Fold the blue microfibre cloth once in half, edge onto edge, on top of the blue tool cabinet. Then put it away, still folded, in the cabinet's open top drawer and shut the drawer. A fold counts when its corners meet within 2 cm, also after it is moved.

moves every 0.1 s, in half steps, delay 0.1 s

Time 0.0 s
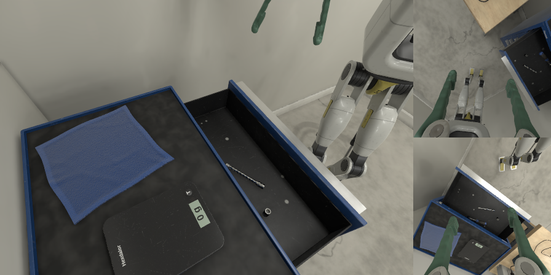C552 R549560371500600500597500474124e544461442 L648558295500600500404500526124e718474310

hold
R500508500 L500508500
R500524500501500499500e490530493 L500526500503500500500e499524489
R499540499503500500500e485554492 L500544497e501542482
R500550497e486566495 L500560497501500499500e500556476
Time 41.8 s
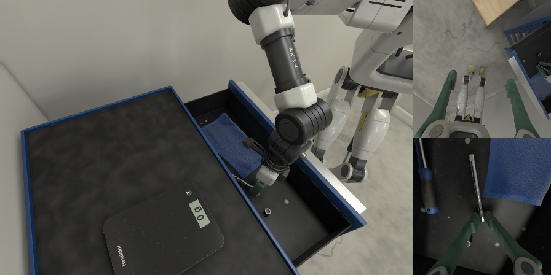C552 R551664322494600497556506583015e529537372 L648587294502600507404500526124e717501301

R499500499499500501500
R500496500
R501472501
R503448500500498500500
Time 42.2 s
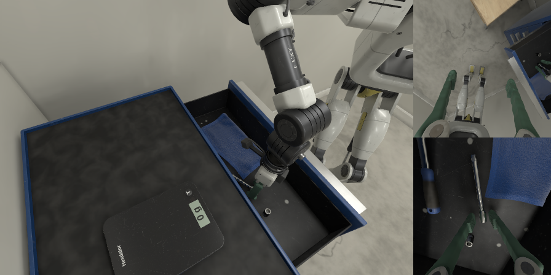C552 R551663321493600497556506583033e529537372 L648587294502600508404500526124e717501301

R510444495503490500500
R518452492507478498496
R531464487513462498500 L500500500
R539476484515448498495
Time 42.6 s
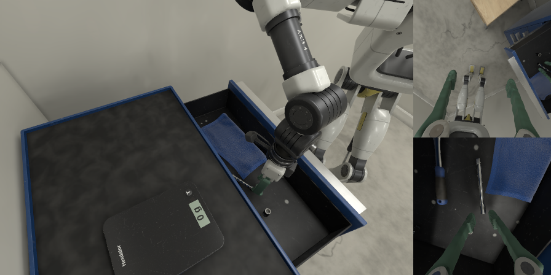C552 R553652320494600498549505587032e530530373 L648586295502600508404500526124e717501301

R543482483515442498500e536482446
R545482484515440498497e539482446
R545482484517440496500e544480443
R543482483517442496497e550482443
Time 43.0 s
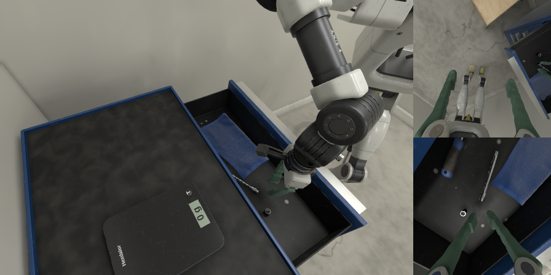C552 R562648317494600507508493599024e537526362 L648587294502600508404500526124e717501301

R544482481515442498500e543502450
R543482483515444498500e532518456
R532486489513456498500e520530469
R519490491507470498500e508530483
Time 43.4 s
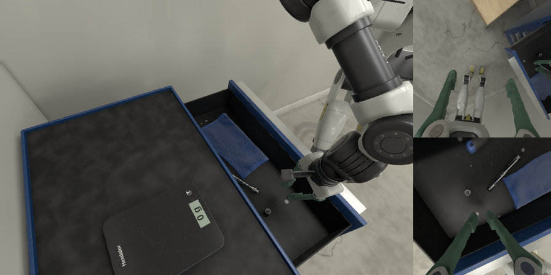C552 R571644313491598516465481592021e546526351 L648587294502600508404500526124e717501301

R508500500506484500500e502530491
R504498498
hold
R500502500500500500500
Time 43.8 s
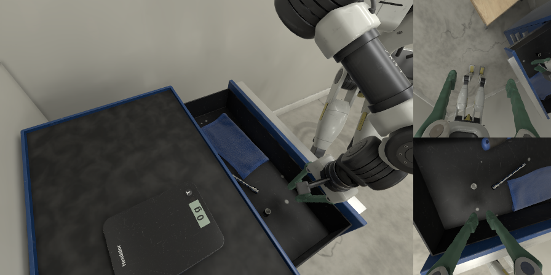C552 R574642312489598519452478585021e548530348 L648586294502600507404500526124e717500301

hold
hold
R475498537493510496500e460478547
R449498573488520492500e424470595
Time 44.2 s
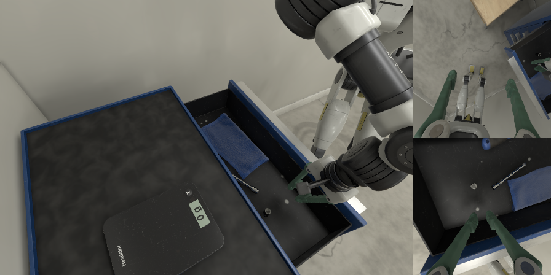C552 R574642312489598518452479585021e548530348 L648587294502600508404500526124e717501301

R442496588485524489500
R444496585485526489500 L497498503
R446496583488524489500
R448496577488522489500
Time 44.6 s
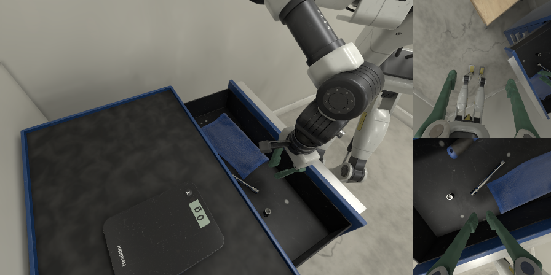C552 R561641331499600508468492594021e530527373 L648586295502600507404500526124e717501301

R451498574488522492500
R451498574488522492500
R451496572490522491500
R452496570491520492500
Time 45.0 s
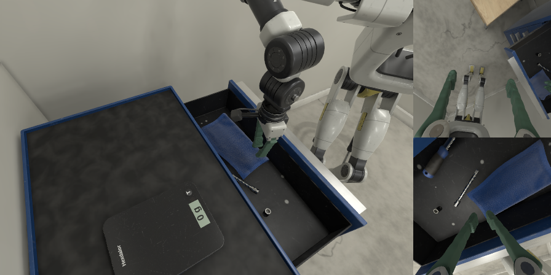C552 R550640347507600498484503599021e519533406 L648587294502600508404500526124e717501301

R455498567490520493500 L500500500
R455498567490520493500
R452498570490520491500e531564629
R451498572490522491500e541544621
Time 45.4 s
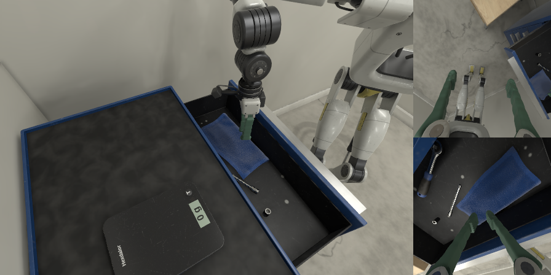C552 R540640362512598488500512599021e521547438 L648587294502600508404500526124e717501301

R446498580488524492500e549524618
R436496593487526491500e564520623
R437494589487526491500e563510606
R454496569490520493500e546496572
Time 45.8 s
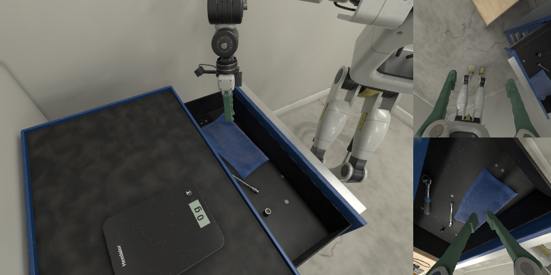C552 R527639381517595475520521596021e532555465 L648586294502600508404500526124e716501301

R471498541494512497500e530490541
R485498516496506499500
hold
hold
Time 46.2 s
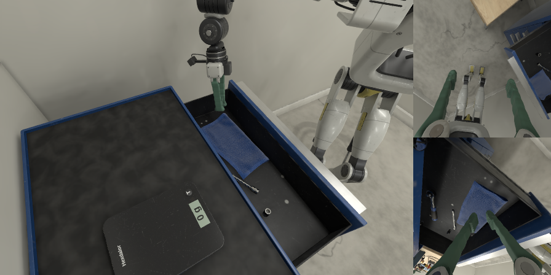C552 R521638389517594469528525593021e540554476 L648587294502600508404500526124e716501301

R500500500
hold
hold
R530490473506486503495
R560480446512470505492
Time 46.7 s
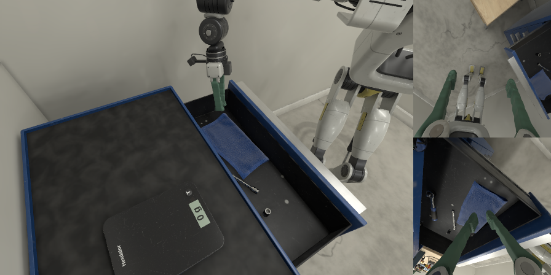C552 R522638389517594470527524593021e540554476 L648587295502600507404500526124e716501301

R571476435513464506500
R569478436512464505496
R568476438512464505500
R569476439512464505500
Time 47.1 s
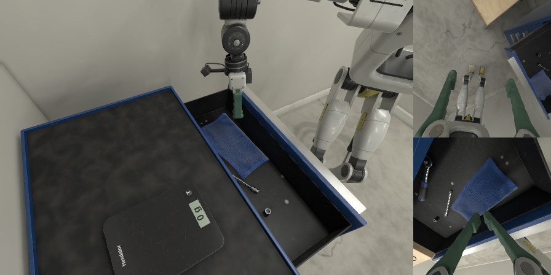C552 R537633375518597484500516599009e529550461 L648587294502600508404500526124e716501301

R569476439509466505500
R568478438510466504500
R561478445510468504500
R552480452509472505503e488456392
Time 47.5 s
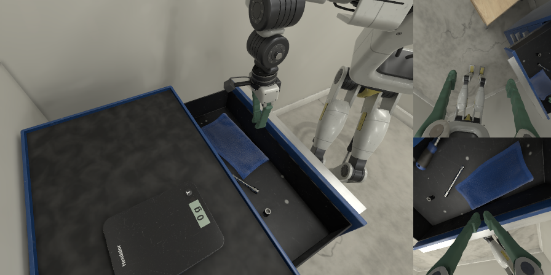C552 R552628361517599497473508596009e520544435 L648587295502600507404500526124e716501301

R552482455507474504491e497448397
R562482453509474502500e505438385
R572484454509476502500e516432382
R587488461504486501500e528426393
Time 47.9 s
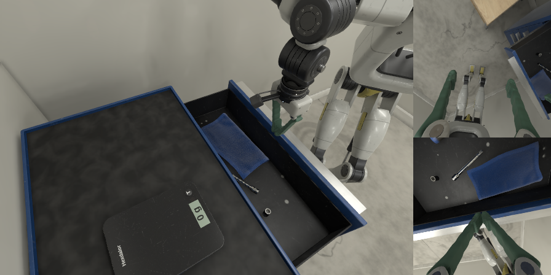C552 R565624351513599506454500589000e519533410 L648586295502600507404500526124e716501301

R601496473e535430405
R607498481e540448409
R605500483499500499500e540470409
R600506483
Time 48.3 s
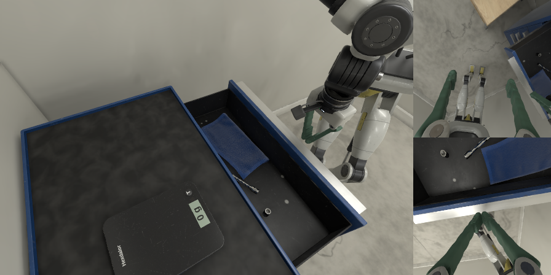C552 R587623346511599508450498587000e527518386 L648586295502600508404500526124e716501301

R586518483
R552542488
R518562492
R497566494
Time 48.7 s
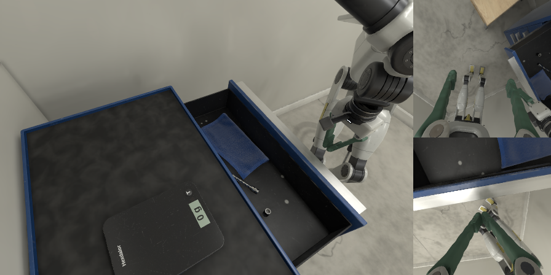C552 R602629342511599508450498587000e536517368 L648587294502600508404500526124e716501301

R484556494
R472534486e488530510
R464514478e485516519
R454504474497500503500e487504520
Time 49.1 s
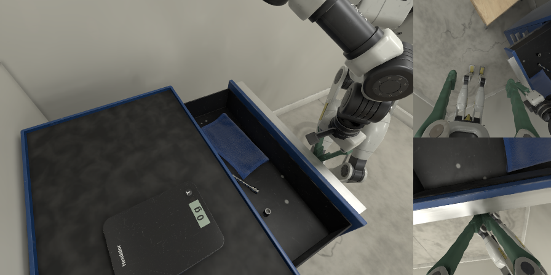C552 R598639340512599508450499587000e535524366 L648587294502600508404500526124e717501301

R439502466495500506500
R430502461495500509500
R425502458495502509500
R426502459495502509500
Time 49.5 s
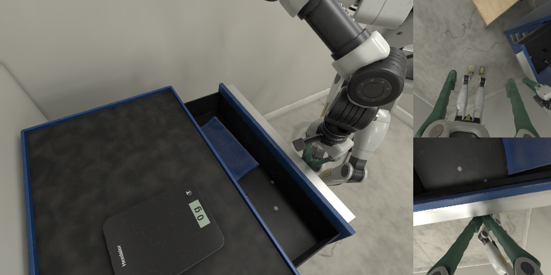C552 R586640333508600505450499587000e533524370 L648586295502600507404500526124e717501301

R427500461493500510500
R427500461495500512500
R426500459495500512500e493502507
R426500459495500509500
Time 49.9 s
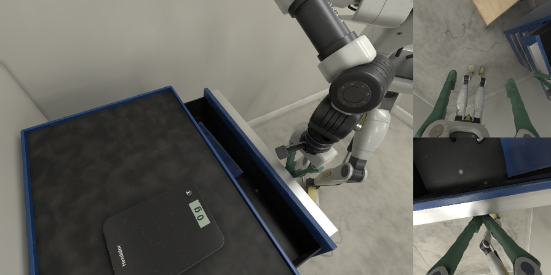C552 R571640325502600502450499587000e531523372 L648586295502600507404500526124e717501301

R426500459495502509500
R429500459493502510500
R432498462493500510500
R439498466496500507500
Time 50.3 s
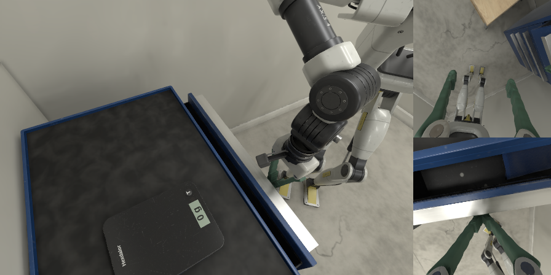C552 R556640316496600498451500587000e531524373 L648587295502600508404500526124e716501301

R448498471497500506500
R461498478
R470498483
R474498484
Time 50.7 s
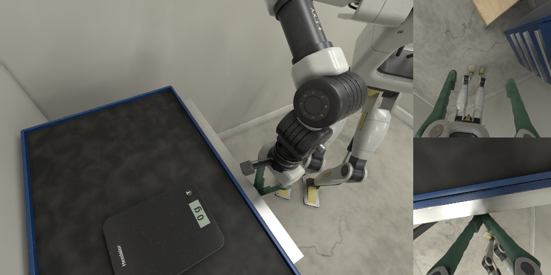C552 R546640311493600497450499587000e531524372 L648587295502600508404500526124e716501301

R478498488
R490500493
R497500497
hold
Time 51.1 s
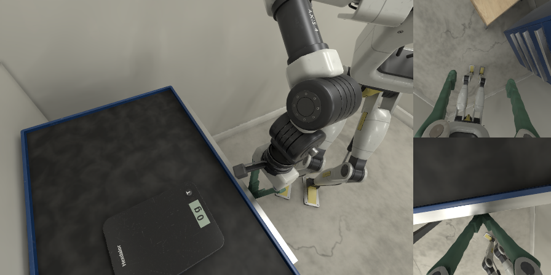C552 R543640309493600497450499587000e532524371 L648586295502600507404500526124e716501301

hold
hold
hold
R517490508
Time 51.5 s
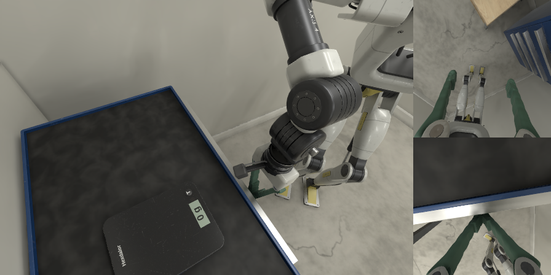C552 R543640309493600497450499587000e532524371 L648586295502600508404500526124e716501301

R536476520499502501511e495492514
R542456525501500499500
R539438522503500494538
R536422517504500493500
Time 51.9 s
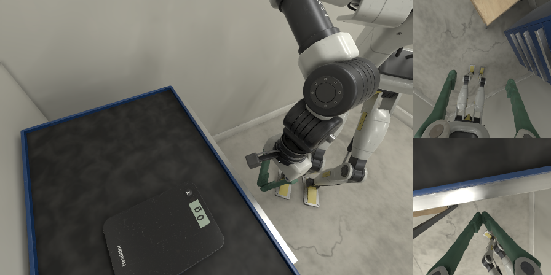C552 R550633313493600496450500587002e531522374 L648587294502600508404500526124e716501301

R533416520507500493540
R533412517507500493539
R530418514504500493500e514446518
R517448511504500496500
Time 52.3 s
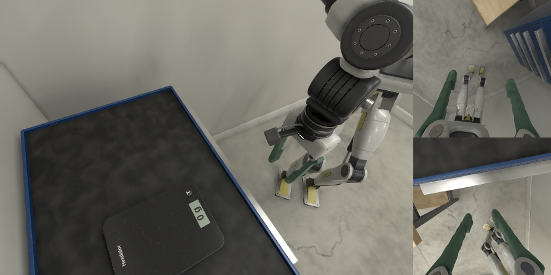C552 R557615317498600499451500587057e532512379 L648587294502600508404500526124e716501301

R506482505
hold
hold
hold
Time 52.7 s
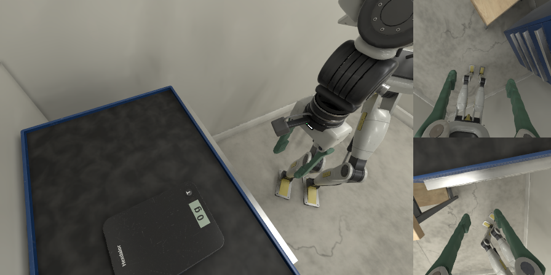C552 R559610318500600501451499587060e533507380 L648587294502600508404500526124e716501301

hold
hold
hold
hold
hold
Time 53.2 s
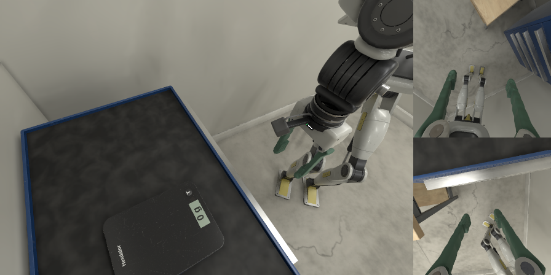C552 R559610318500600501451499587060e533507380 L648586295502600507404500526124e717501301

hold
hold
hold
hold
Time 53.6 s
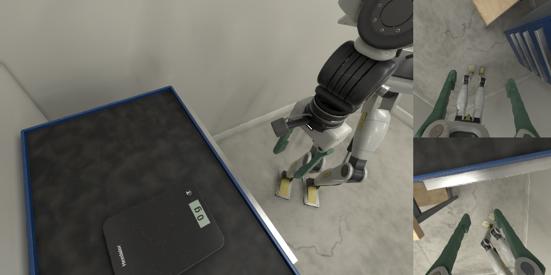C552 R559610318500600501451499587060e533507380 L648587295502600508404500526124e717501301

hold
hold
hold
hold
